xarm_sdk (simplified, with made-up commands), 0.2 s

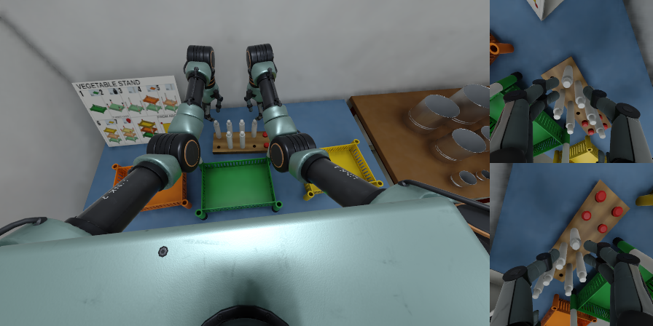R 631 -107 183, 0 0 -100, -83 -56 0, 36, tips 0 -27 145, 12 26 146, -12 26 146. L 645 71 182, 0 0 -100, 79 -62 0, 36, tips 0 27 145, 12 -26 147, -12 -26 147. Base. Camera 119 -7 724, 45 -5 -89, -11 -99 0
right.set_servo_cartesian([630.8, -106.8, 182.9, -179.8, 0.0, -55.7])
right.set_gripper_position(241)
right.move_thumb(0.0, -26.7, 145.2)
right.move_index(11.5, 26.3, 146.3)
right.move_middle(-11.5, 26.2, 146.4)
left.set_servo_cartesian([645.1, 70.9, 182.3, -179.9, 0.0, 51.8])
left.set_gripper_position(241)
left.move_thumb(0.0, 26.6, 145.1)
left.move_index(11.5, -26.3, 146.8)
left.move_middle(-11.5, -26.0, 146.7)
base.move(0.0, 0.0, 0.0)

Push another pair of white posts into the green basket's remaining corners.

right.set_servo_cartesian([630.0, -106.8, 182.3, -179.8, 0.0, -55.7])
right.set_gripper_position(243)
right.move_thumb(0.0, -27.1, 145.2)
right.move_index(11.5, 26.9, 146.2)
right.move_middle(-11.5, 26.0, 146.4)
left.set_servo_cartesian([644.2, 70.8, 181.4, -179.9, 0.0, 51.8])
left.set_gripper_position(240)
left.move_thumb(0.0, 27.0, 145.2)
left.move_index(11.5, -26.5, 146.7)
left.move_middle(-11.5, -26.3, 146.8)
